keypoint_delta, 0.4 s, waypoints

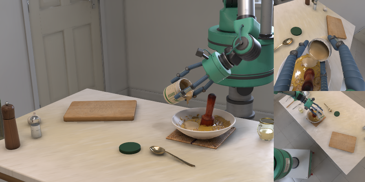R 136 556 1621, -78 59 21, -38 -71 59, 81. Camera 726, -1 32 95, 100 4 0

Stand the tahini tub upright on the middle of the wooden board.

R498497502502498499505517492
